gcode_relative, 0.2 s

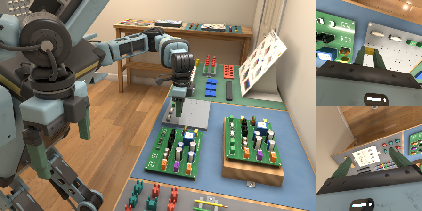R 380 -282 1118, 0 0 -100, 0 100 0, 110. L 451 291 913, 0 1 -100, -11 99 1, 25. Base. Camera 664 -590 1423, -29 83 -47, 94 33 2

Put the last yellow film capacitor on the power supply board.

T2 G91 G1 X4.4 Y-41.4 Z-1.3 A0.0 B0.0 C0.0 S19.2
